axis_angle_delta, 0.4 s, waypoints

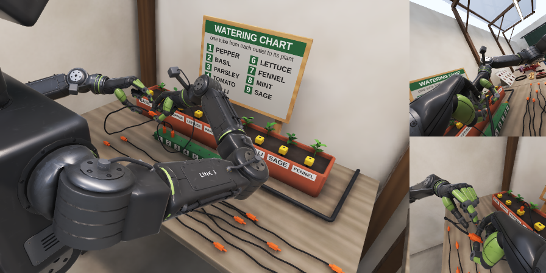R 457 93 204, -54 38 -75, 59 81 -1, 5, tips 16 28 107, 20 50 108, 7 45 62, -10 42 56, -22 42 51. L 451 122 242, 26 -72 -64, -45 50 -74, 23, tips 15 -20 125, 16 -73 125, 6 -43 75, -10 -40 66, -21 -39 59. Base. Camera -97 -470 664, 70 45 -56, 58 -81 8

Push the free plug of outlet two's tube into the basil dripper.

right position: 0.0 0.0 0.0; rotation: 0.35 -0.93 -0.13 0.2; gripper: 0.0; thumb: 0.2 0.3 -0.3; index: 0.0 -0.8 -0.5; middle: 0.0 0.0 0.0; ring: 0.0 0.1 0.0; little: 0.1 -0.1 0.1
left position: -0.1 -0.2 0.0; gripper: 2.2; thumb: 0.0 0.0 0.0; index: 0.0 0.0 0.0; middle: 0.1 0.0 0.0; ring: 0.0 0.0 0.0; little: 0.0 0.0 0.0
base: 0.0 0.0 0.0
